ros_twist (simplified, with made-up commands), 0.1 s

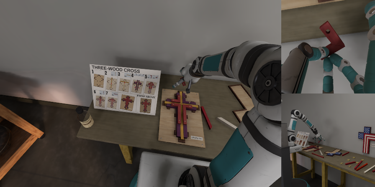R 623 18 123, 58 2 -82, 72 47 52, 6, tips 0 -11 145, 90 -29 145, 6 9 145, -6 9 145, -89 -29 145. Base. Camera 16 200 705, 60 9 -80, 15 -99 0

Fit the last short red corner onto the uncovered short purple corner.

twist: {linear: {x: -0.003, y: 0.004, z: 0.003}, angular: {x: 0.00, y: 0.00, z: 0.00}}
gripper: {position: 0.000}
thumb: {thumb_x: 0.000, thumb_y: 0.000, thumb_z: 0.000}
index: {index_x: 0.000, index_y: 0.000, index_z: 0.000}
middle: {middle_x: 0.000, middle_y: 0.000, middle_z: 0.000}
ring: {ring_x: 0.000, ring_y: 0.000, ring_z: 0.000}
little: {little_x: 0.000, little_y: 0.000, little_z: 0.000}
cmd_vel: {linear: {x: 0.028, y: 0.150}, angular: {z: 0.00}}
